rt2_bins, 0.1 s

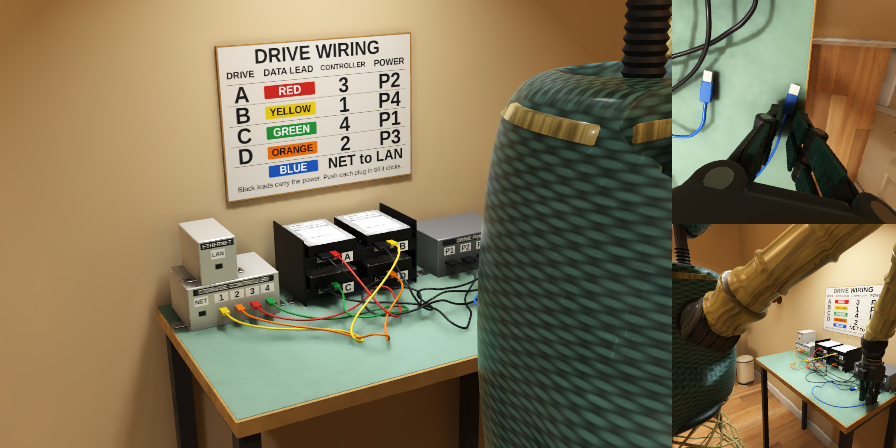R 564 -445 32, 3 -1 -100, -34 -94 0, 19. Base. Camera -493 692 619, 82 -49 -30, -52 -85 -3

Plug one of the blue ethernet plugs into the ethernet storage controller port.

0 129 128 126 128 128 128 213 128 128 128
